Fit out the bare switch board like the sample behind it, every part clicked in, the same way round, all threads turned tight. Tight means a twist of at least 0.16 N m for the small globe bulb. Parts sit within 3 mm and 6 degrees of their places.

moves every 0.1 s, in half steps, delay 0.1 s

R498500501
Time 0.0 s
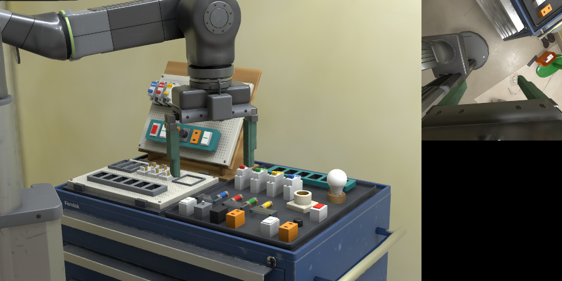C515 R500580499500600500593500536110e410519478

B502496500
B508485500
B516470500
B522459499
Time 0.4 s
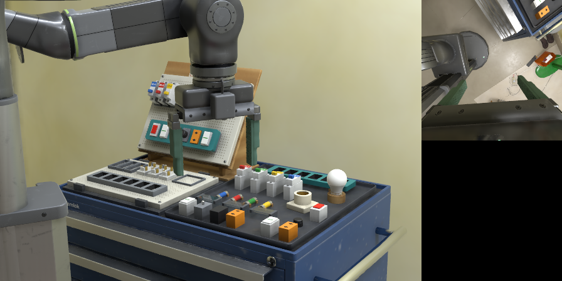C515 R503579501500600500593500536110e412519481

B524454499
B523456500
R498498499 B520462500
B514474500
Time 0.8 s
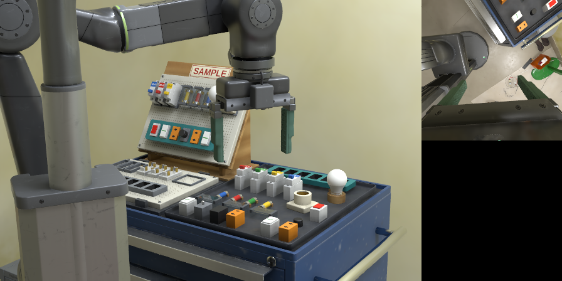C515 R519580519500600500593500536110e426518497

B506488500
hold
hold
hold
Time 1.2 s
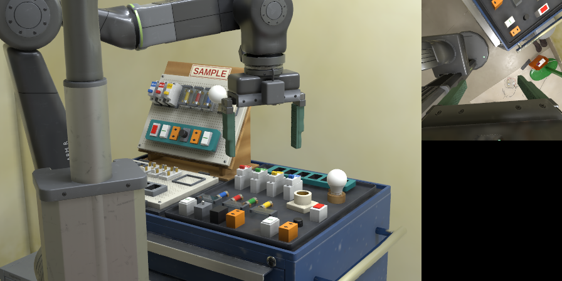C515 R521579523500600500593500536110e431519503

hold
hold
hold
hold
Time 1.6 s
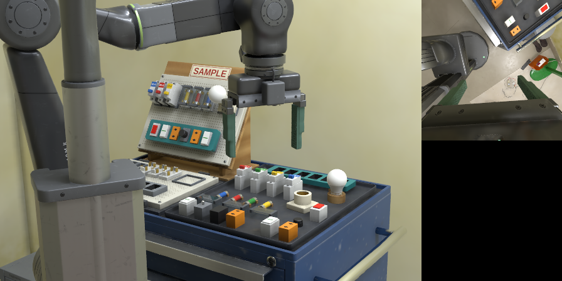C515 R522580523500600500593500536110e432518503

R501520520500492500460
R506540544500484500460
R510554559500480500460
R512562567500476500500
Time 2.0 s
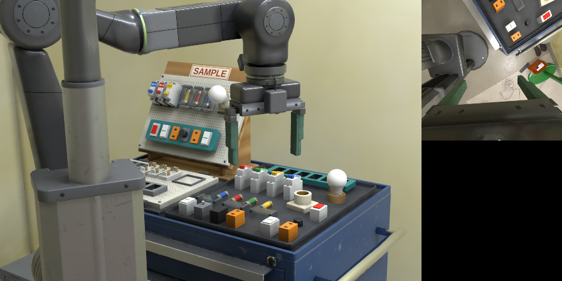C515 R523586529500600500590500543100e434518503

R511568572500474500461
R511568572502474499500
R511568572502474499500
R511568572501474498500
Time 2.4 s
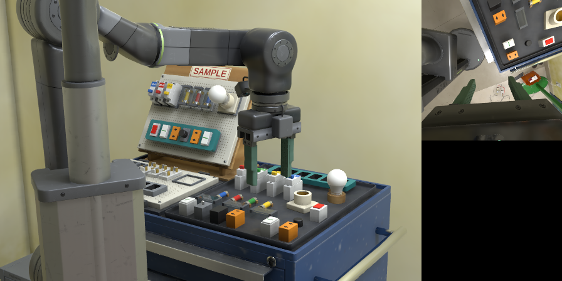C515 R526601545499600500580501560070e443518508

R511566572501474498500
R512562567502474499500
R510556558500478500500
R507544548500482500500
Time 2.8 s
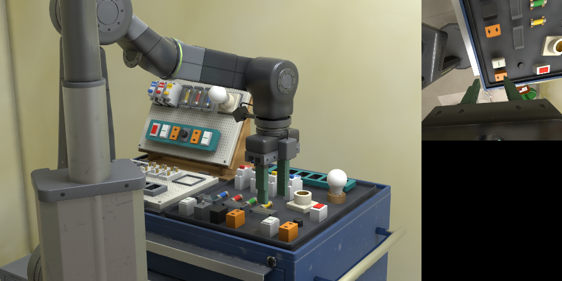C515 R529616560500600500567500575050e454519518

R504532536502486499500
R502522524502492499500
R501512512500496500500
hold
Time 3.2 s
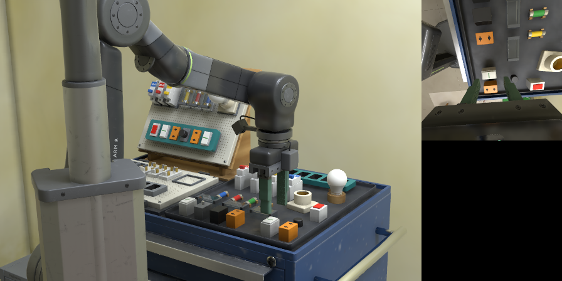C515 R530622568500600500560501580050e460521524

hold
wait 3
R496498499
hold
hold
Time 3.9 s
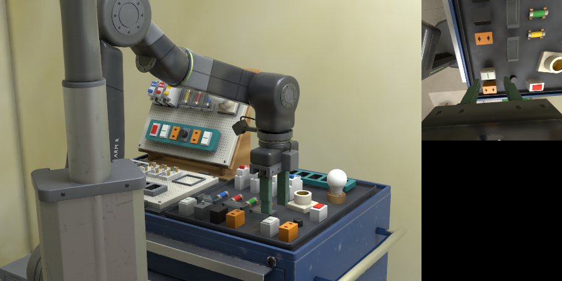C515 R530623568500600500559500580050e460521525

hold
R490508494502500499500
R483516490
R488512493
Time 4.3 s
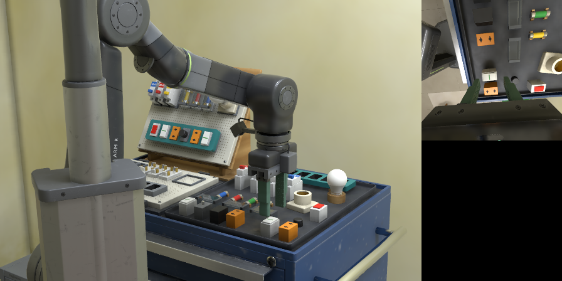C515 R529624567500600500559500580050e460521524

hold
R498500499
hold
hold
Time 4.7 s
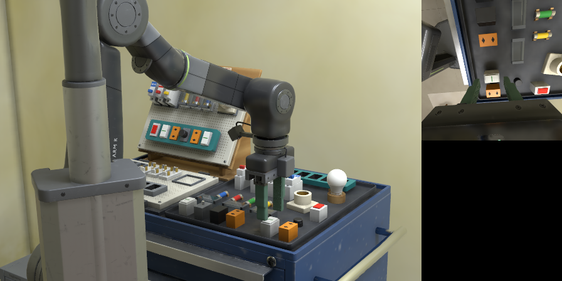C515 R528625566500600500559500580050e459521524

hold
R498516501
R498532501499500498500
R498530501
R498522501
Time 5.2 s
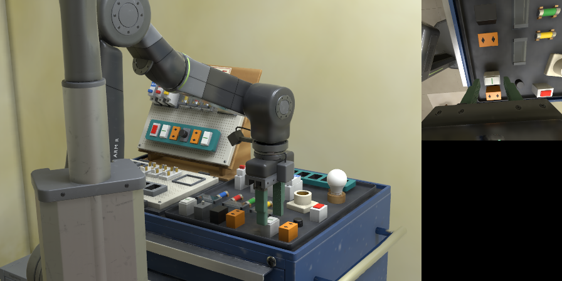C515 R528629566500600500559500580050e461521525

R498512499
hold
hold
R498498501500500500460
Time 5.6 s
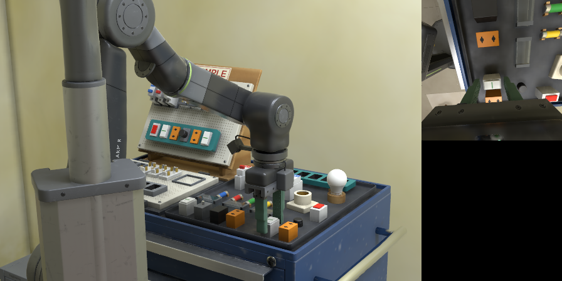C515 R528632566501600500559500580050e462522526

R498498501500500500460
R498498501500500500460
hold
R498500499500500500462
hold
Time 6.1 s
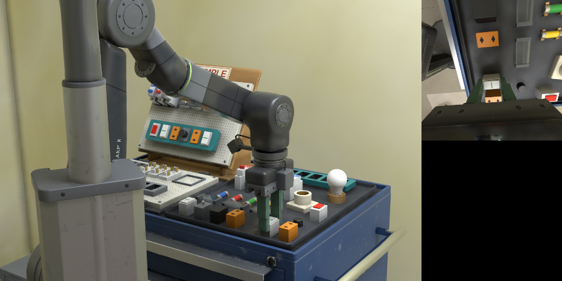C515 R528632567500600500559500581035e462522526

R496494501
R489472507
R479448516
R455446533
R434456553
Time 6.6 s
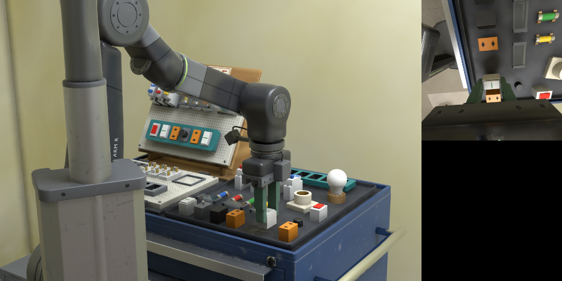C515 R526626568500600500559500580035e458521524

R422472565
R419484568
R417494568
R417498566
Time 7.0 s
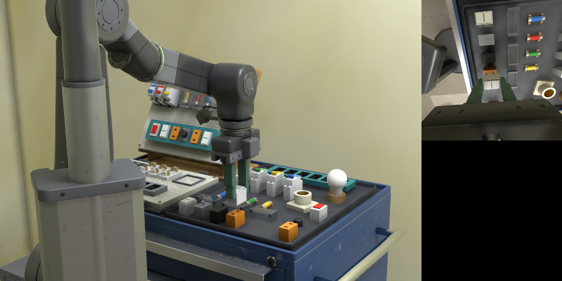C515 R510619582501600500559500581035e451520522

R417498566
R417498568
R417498568
R417500568
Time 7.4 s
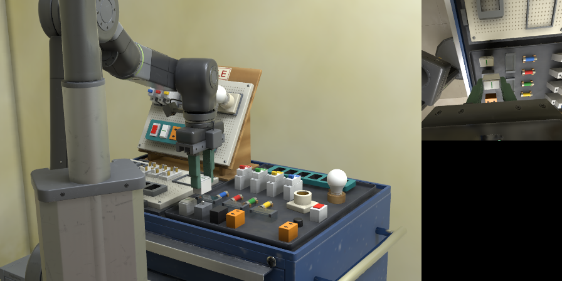C515 R492618597501600500559500580035e448520525

R417500568
R420500565
R430504556
R446508544
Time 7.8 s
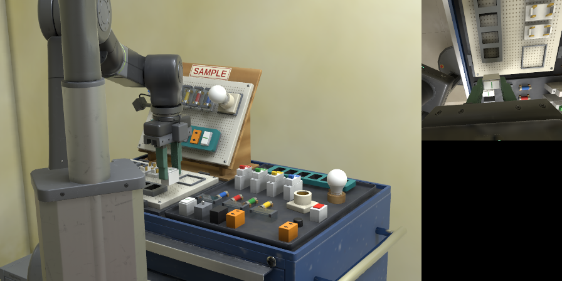C515 R474618612501600500559500580035e445521532

R464518528
R481524515
R493516506
R498504499
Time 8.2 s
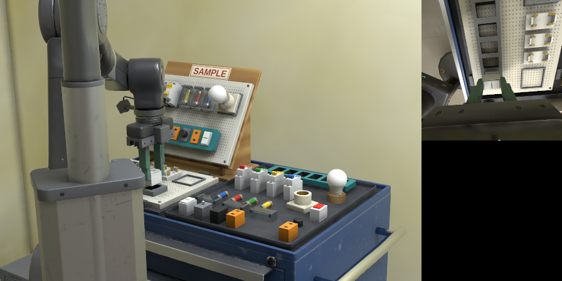C515 R465622619500600500559500580035e443523539

hold
hold
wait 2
R501498498
hold
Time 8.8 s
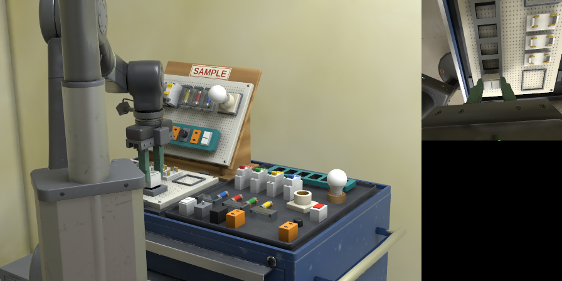C515 R465623619500600500559500580035e443523539

hold
hold
R499502498
R499506498
R499508498
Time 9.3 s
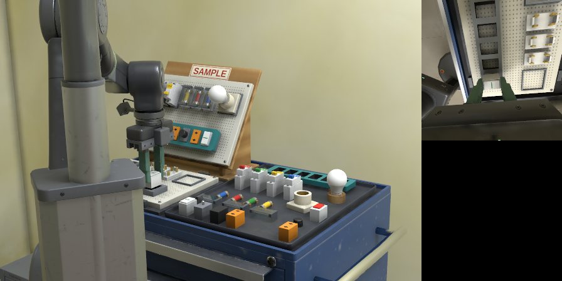C515 R465623619500600500559500580035e443523539

R499512498
R499518498
R499524498
R499530498
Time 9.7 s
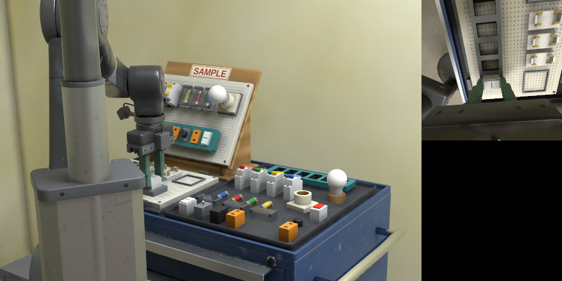C515 R465625619500600500559499581035e443523540

R499536498
R499530498
R499528498
R499512498
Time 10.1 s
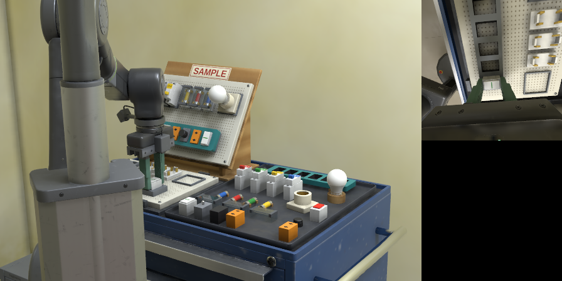C515 R465627619500600501559499581035e444523541

R499498498
R499494498
hold
hold
R499494498500500500515
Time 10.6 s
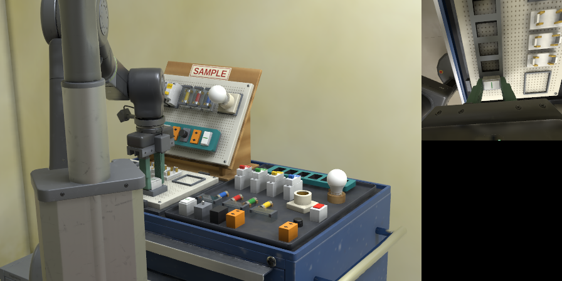C515 R465627619500600500559500581035e443524541

hold
hold
hold
hold
hold
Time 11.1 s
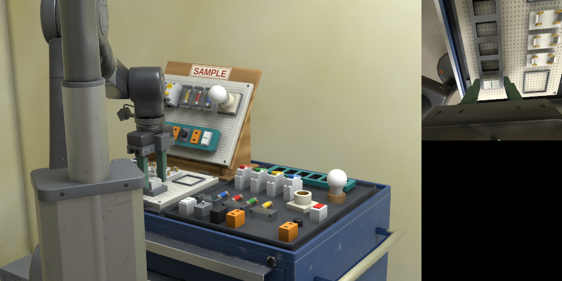C515 R465626619500600500559499581050e443523540

R504488493
R515468486
R535466470
R559482449
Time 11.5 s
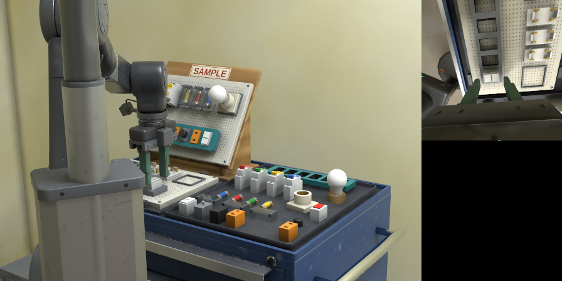C515 R467623618500600500559500581050e444523538

R572496437
R575504434
R577506433
R578506435
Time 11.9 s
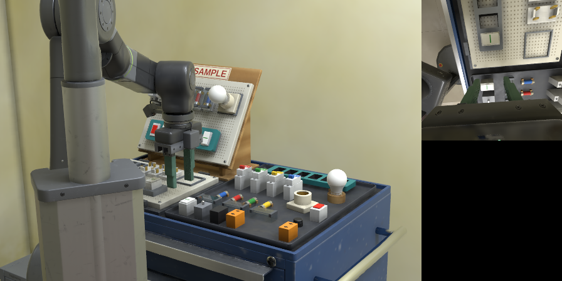C515 R484621604500600501559500581050e447521530

R578506435
R576506436
R575506434
R577504433
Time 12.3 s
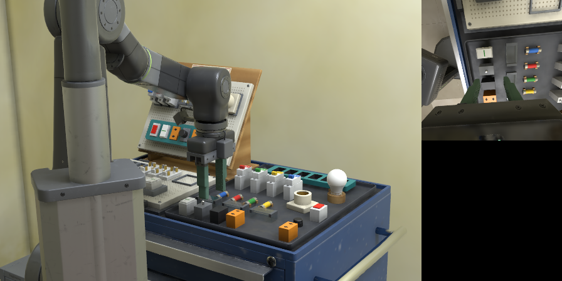C515 R501623589500600501559500581050e450520526

R578504435
R576506436
R576506436
R574504438
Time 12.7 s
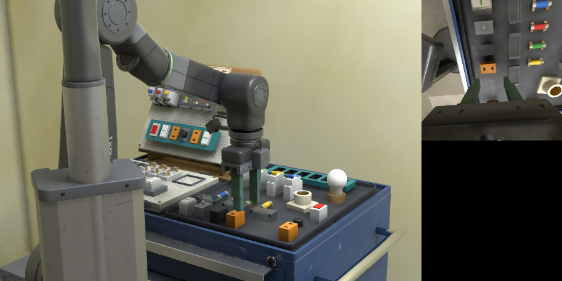C515 R517624577500600501559500581050e455520524

R568504444
R555504452
R542502464
R530502473
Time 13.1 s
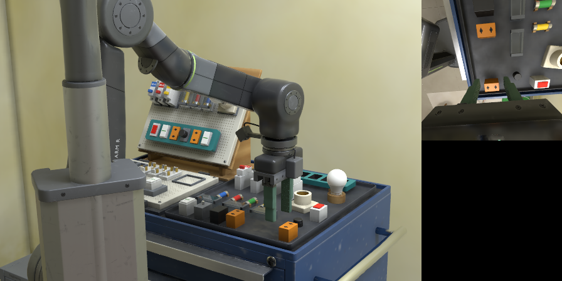C515 R533625563500600501559500581050e461521524

R520502482
hold
hold
hold
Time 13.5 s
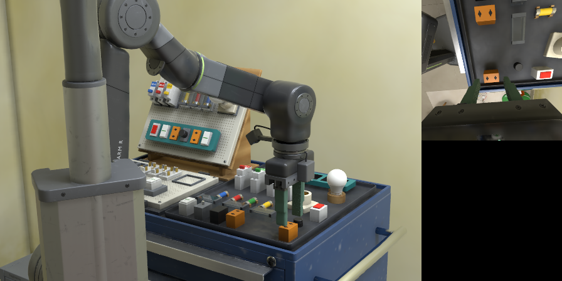C515 R537625560500600500559500581050e464522524

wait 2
R496500501
hold
R498498501
R498498501
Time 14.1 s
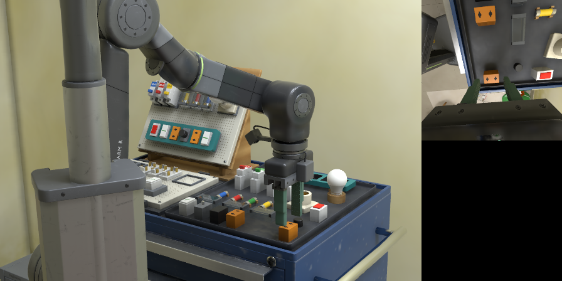C515 R537625560500600500559500581050e464522525

hold
R498502501
R498514499
R496528499
R496528499
